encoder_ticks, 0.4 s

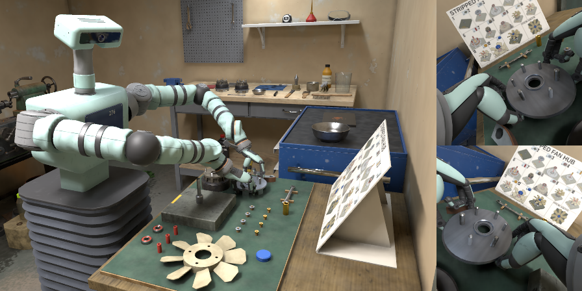R joints 93 13 -92 76 -152 63 -88, 531 153 29, 0 34 -94, 100 1 0, 28, tips 12 12 105, 12 68 105, 5 37 62. L joints 59 77 -70 107 65 -39 79, 529 264 28, 0 -34 -94, -100 -2 0, 29, tips 12 -11 104, 12 -68 105, 5 -37 62. Torso joints 245. Base. Camera 885 -912 583, -37 87 -32, 93 37 -4
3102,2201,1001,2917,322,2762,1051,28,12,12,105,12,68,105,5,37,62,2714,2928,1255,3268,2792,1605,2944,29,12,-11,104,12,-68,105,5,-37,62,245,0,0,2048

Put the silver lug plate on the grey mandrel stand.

3144,2233,1014,2967,344,2793,1048,18,13,17,104,13,61,105,5,37,57,2756,2958,1261,3301,2858,1569,2933,28,13,-11,105,14,-66,106,5,-37,62,245,0,0,2048
